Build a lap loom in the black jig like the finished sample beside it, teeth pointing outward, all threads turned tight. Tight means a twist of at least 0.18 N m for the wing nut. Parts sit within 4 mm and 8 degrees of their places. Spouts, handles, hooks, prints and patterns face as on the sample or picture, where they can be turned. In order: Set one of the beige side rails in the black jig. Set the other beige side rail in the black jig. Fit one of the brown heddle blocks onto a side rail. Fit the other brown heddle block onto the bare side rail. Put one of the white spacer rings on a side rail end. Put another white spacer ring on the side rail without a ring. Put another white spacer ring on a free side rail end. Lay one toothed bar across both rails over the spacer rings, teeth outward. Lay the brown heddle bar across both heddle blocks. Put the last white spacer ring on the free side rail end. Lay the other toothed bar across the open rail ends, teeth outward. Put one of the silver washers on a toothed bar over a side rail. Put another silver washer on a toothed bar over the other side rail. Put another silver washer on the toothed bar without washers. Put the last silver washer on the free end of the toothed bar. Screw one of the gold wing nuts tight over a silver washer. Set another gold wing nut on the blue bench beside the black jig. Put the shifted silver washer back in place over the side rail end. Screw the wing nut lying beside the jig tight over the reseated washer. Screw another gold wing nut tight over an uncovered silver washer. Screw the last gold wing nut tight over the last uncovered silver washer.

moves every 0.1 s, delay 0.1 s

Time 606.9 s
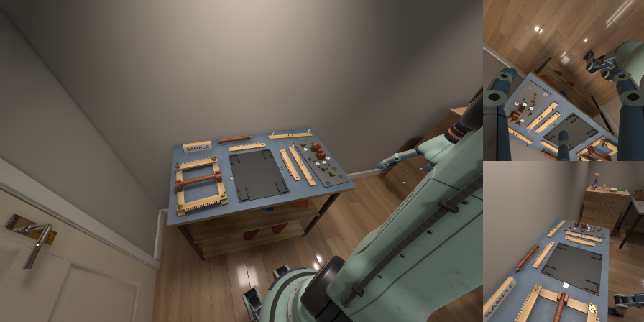C548 R628604327501600501409501458142t500418647i571541647m429541647e561513279

hold
B501498499
B502495497
B503489493
B505483489
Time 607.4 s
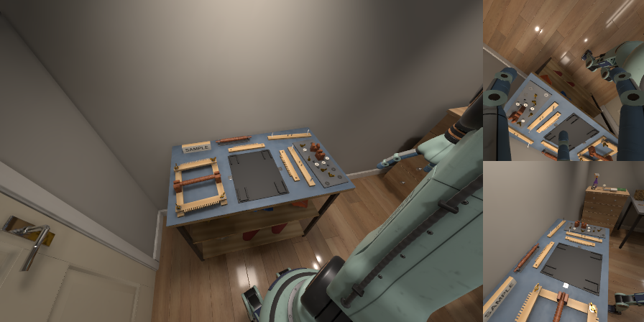C548 R628604327501600501409501458142t500418647i571541647m429541647e561513279

B507478486
B509474484
B510470482
B510467480
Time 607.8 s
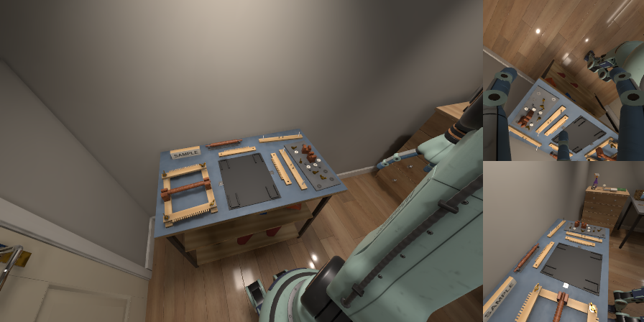C548 R628604327501600501409501458142t500418647i571541647m429541647e560513278

B510465478
B511464477
B512464477
B511464477
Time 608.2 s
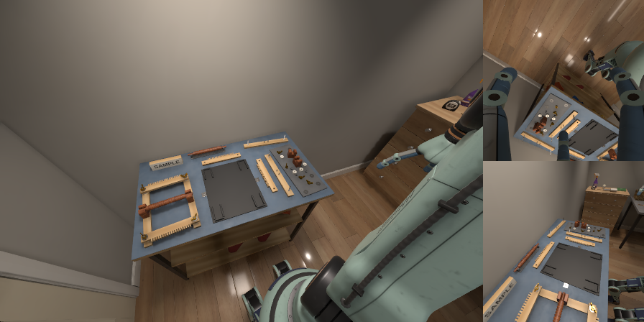C548 R628604327501600501409501458142t500418647i571541647m429541647e559513278

B511465478
B510468480
B509471482
B508475484
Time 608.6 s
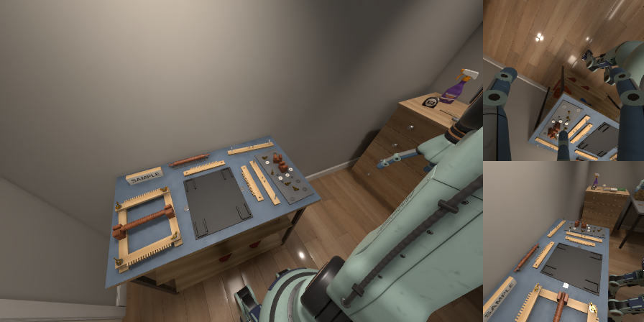C548 R628604327501600501409501458142t500418647i571541647m429541647e560513278

B507479487
B505484490
B503489493
B502495497
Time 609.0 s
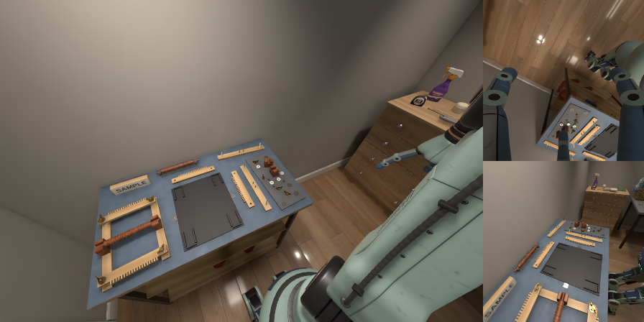C548 R628604327501600501409501458142t500418647i571541647m429541647e560513279

hold
hold
hold
hold
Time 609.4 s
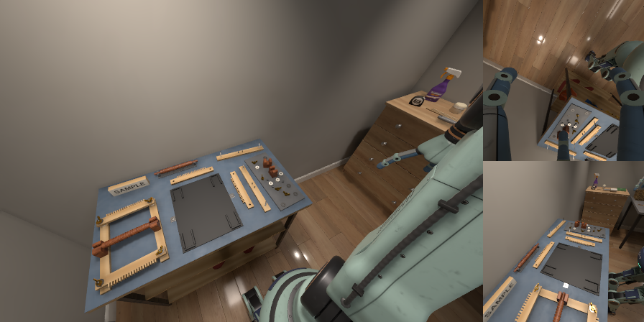C548 R628604327501600501409501458142t500418647i571541647m429541647e562513279

hold
hold
R493501503t500502500i498499500m502499500
R486503507t500512500i490494500m510494500
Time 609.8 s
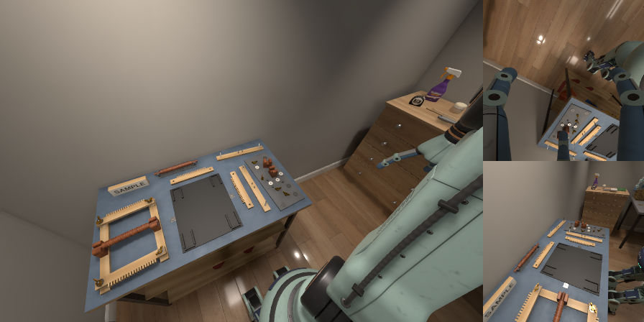C548 R628604327501600501409501458142t500418647i571541647m429541647e561513279

R476506511i490494500m510494500
R467508515t500510499i491495499m509495499
R460509518t500507499i491495499m509495499
R459510519t500506500i490495500m510495500
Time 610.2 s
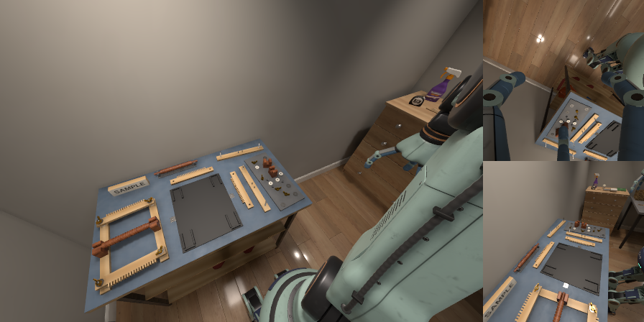C548 R616607333501600501409501458121t500431647i559534647m441534647e557512279

R458510519t500506500i489494500m511494500
R458510520t500506500i489494500m511494500
R457510519t500507500i490494500m510494500
R458510519t500508500i490494500m510494500
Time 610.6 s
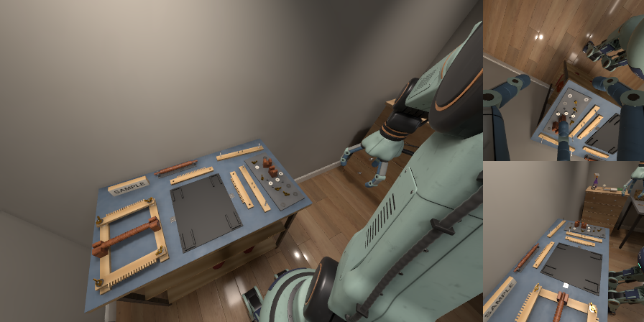C548 R598611341501600501409501458097t500439646i547527647m453527647e551511278

R457510518500500501500t500508500i490494500m510494500
R457510516t500509500i490494500m510494500
R457510513t500509500i491495500m509495500
R457510511t500511500i496497500m504497500
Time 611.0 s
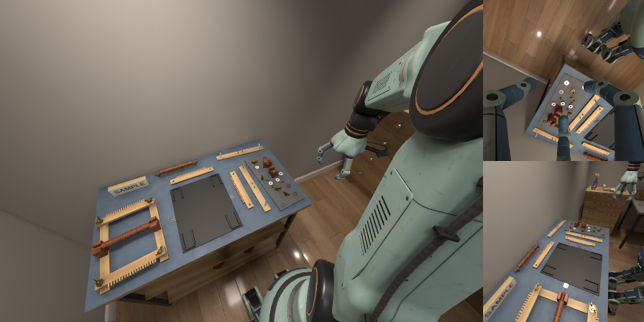C548 R579616349501600500409501458072t500449646i535520647m465520647e548512279

R455510510t500512500i497498500m503498500
R455510509t500504500
R455510508t500508498i486492496m514492496
R454510507t500504500i499500500m501500500
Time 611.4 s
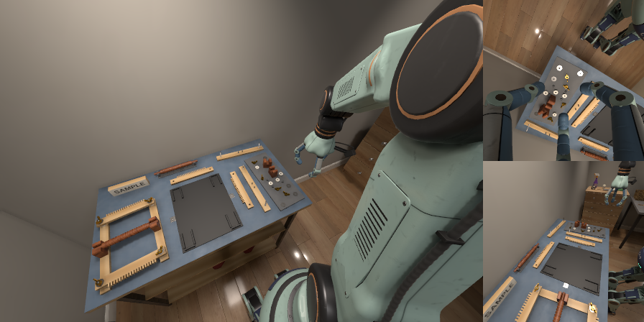C548 R560620353501600500409501458059t500460646i531518647m469518647e545512280

R455510505t500512498i488493496m513493496
R455510505t500501501i506503502m494503502
R455511505m495503501
R455512505
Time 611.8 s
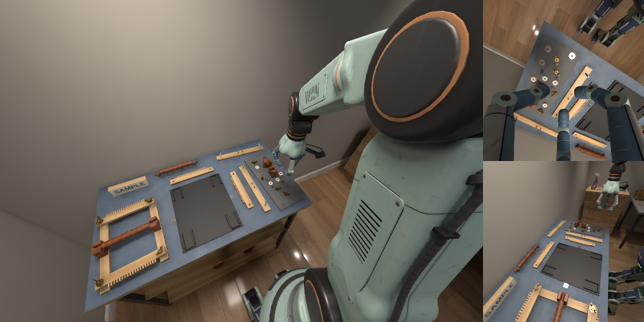C548 R540625355500600500409501458044t500467646i525514645m475514645e541513283

R456516504
R459520504
R466525503
R475528502
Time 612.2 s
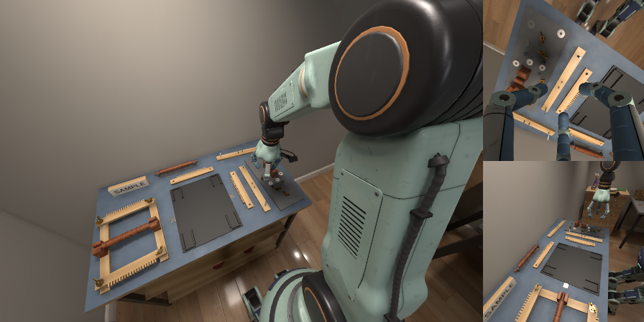C548 R521632357500600500409500458054t500465646i530517647m470518646e536516289

R487525501500500500500
R496519501
R500510500
hold
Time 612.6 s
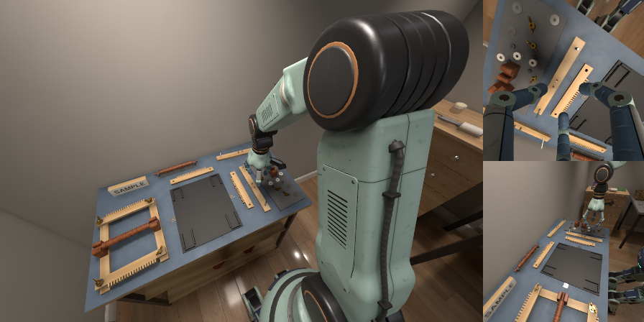C548 R516642358501600500409501458054t500465646i531517647m470518646e533520296

hold
hold
R498500506
R495500511500500501500
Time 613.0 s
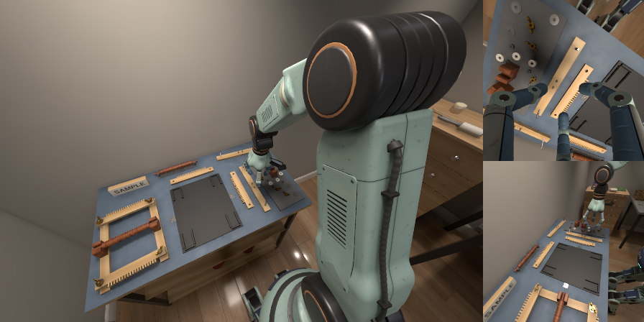C548 R516642358500600500409500458054t500465646i531517647m470518646e532520297

R492502514
R492506515
R493516513
R495526510
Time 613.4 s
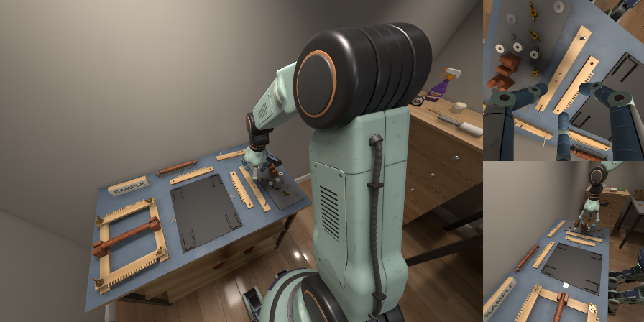C548 R513644364499600500409500458054t500465646i531517647m470518646e531523301

R497532506
R498533504501500501500
R499526501
R500517500501500500500
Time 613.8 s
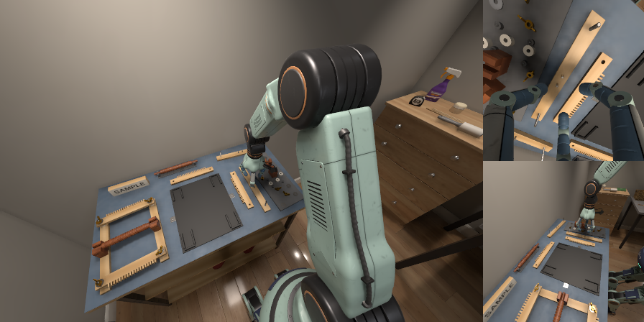C548 R512658366499600500409499458054t500465646i531517647m470518646e528529310

R500508500
hold
hold
hold
R500505500
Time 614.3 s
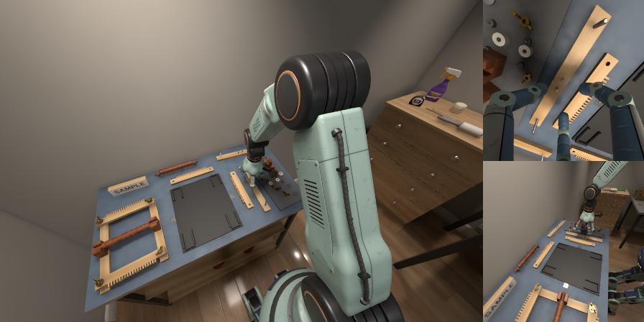C548 R512661366499600501409500458054t500465646i531517647m470518646e527531312

R500511500
R500518500
R499523500
R499522500
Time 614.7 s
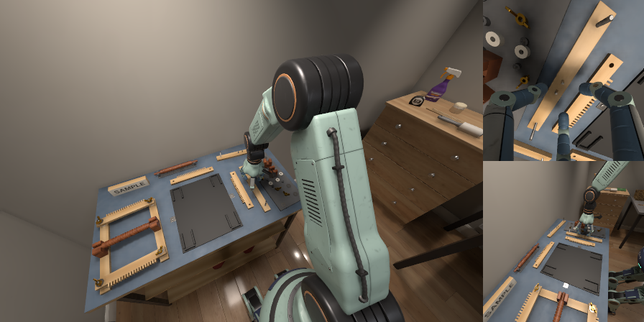C548 R512665366499600501409500458054t500465646i531517647m470518646e527534315

R500518500
R500513500
R500510500
R500505501
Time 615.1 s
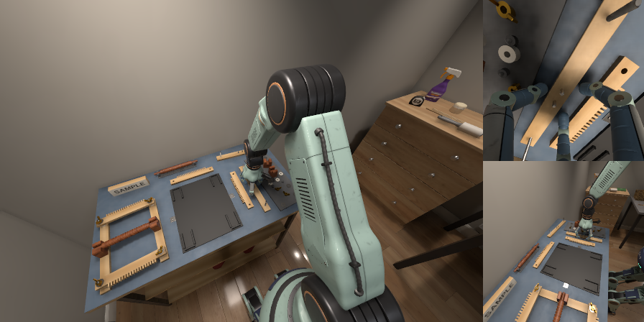C548 R512673366499600501409500458054t500465646i531517647m470518646e525539319

hold
hold
Rt500505500i495498500m504498500
hold
Rt500505500i495497500m504498500
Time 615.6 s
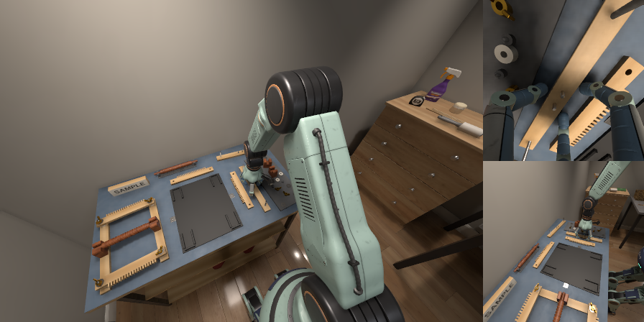C548 R512674367499600501409500458054t500465646i531517647m470517646e525539320

Rt500505500i495497499m504498500
Rt500500501i495497500m504498500
Rt500499500i495497500m503498500
Ri501500500m504497500
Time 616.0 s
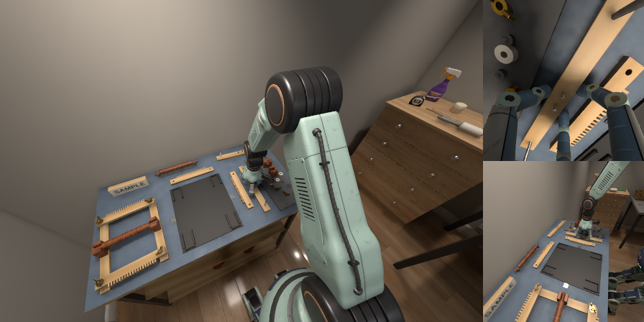C548 R512675367499600501409500458042t500471647i525515647m475515646e525539320

hold
Ri502501500m504497500
Rm504497500
Rm504497500
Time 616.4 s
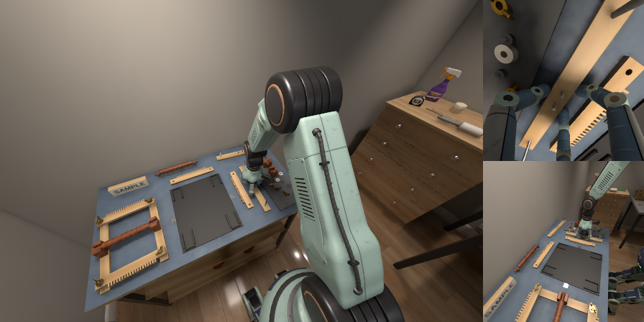C548 R512675367499600501409500458041t500469647i525514647m479513647e525539320

Rt500503499i497498499m502498499
Rt500507498i492496497m505496497
Rt500508497i491495496m506495496
R500499500t500508498i493496498m506495497
R500494500i497496499
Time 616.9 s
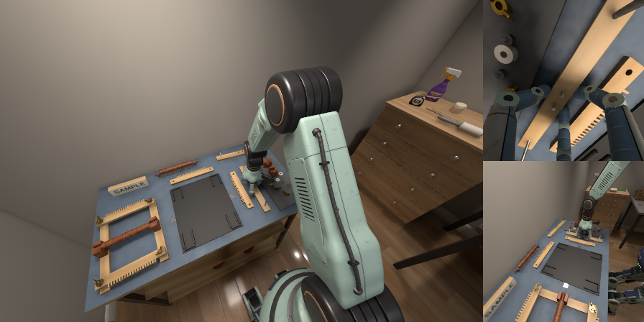C548 R512675367499600501409500458034t500470646i520513645m482512646e525539320

R499489499i500496500m504494498
R495483497m502494499
R488480495
R476482489499500499500
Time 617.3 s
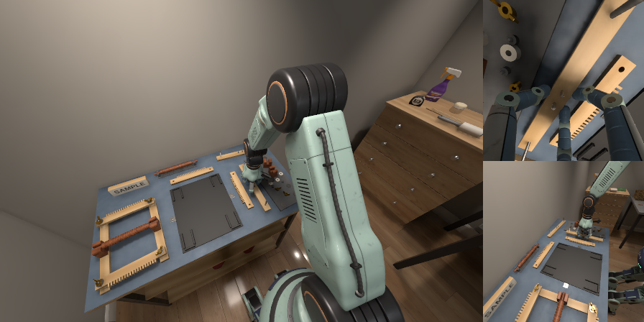C548 R511670366499600501409500458032t500470647i519512645m484512645e525537317

R466487484
R459493481
R457497480i500496499m501493498
R456499479499500500500
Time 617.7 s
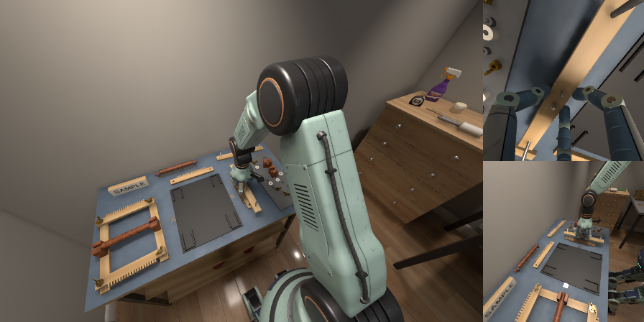C548 R498664360500600500409500458032t500470647i519512645m484512646e520533312

R456500479
R456500479499500500500
R456500479i501496500m500493498
R456500479
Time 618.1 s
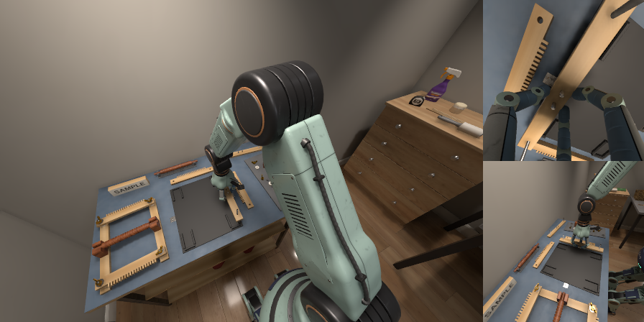C548 R478664351501600499409500458032t500469647i519512645m483511645e511534307

R456499479499500500500
R456500479
R455500479
R456500480499500500500
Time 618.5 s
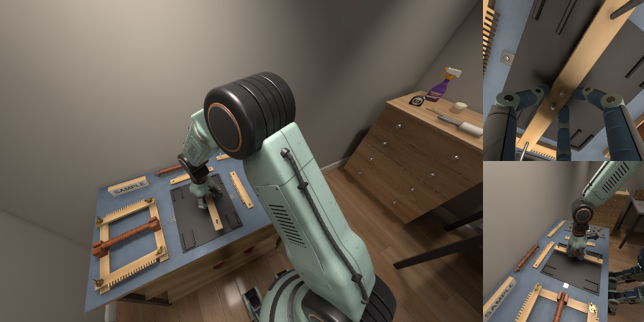C548 R459664342501600499409500459033t500469647i519511645m483510645e501537303

R457500480i502496500m501495499
R461502481
R465504484
R477508489
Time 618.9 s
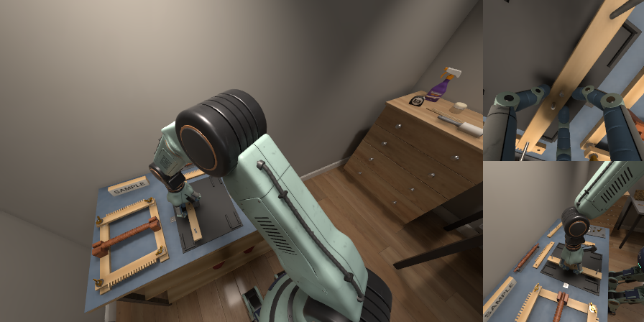C548 R441665333502600498409500459033t500469647i519511645m483511645e491542300

R488510494
R495506498
R499502500
hold
